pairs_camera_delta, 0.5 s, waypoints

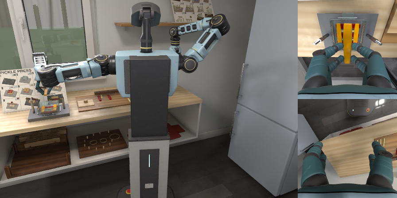R 175 -239 1470, -1 92 38, -100 3 -9, 112, tips 19 -66 131, 19 66 131, -19 66 131, -19 -66 131. L -674 -47 1380, -1 92 39, 93 -13 35, 17, tips 19 17 131, 19 -16 131, -19 -16 130, -19 16 131. Base. Camera 656, 1 -92 -38

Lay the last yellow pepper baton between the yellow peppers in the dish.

R: position x=+0 y=+0 z=+0 rotation rx=+0.0 ry=+0.0 rz=+0.1 ring ring_x=+0 ring_y=+0 ring_z=+0 | L: position x=+1 y=+59 z=+23 rotation rx=-0.1 ry=-0.5 rz=-0.2 grip=-15 thumb thumb_x=+0 thumb_y=-4 thumb_z=-1 index index_x=+0 index_y=+6 index_z=-2 middle middle_x=+0 middle_y=+5 middle_z=-2 ring ring_x=+0 ring_y=-6 ring_z=-2 | base forward=+0 left=+0 turn_left=+0.0
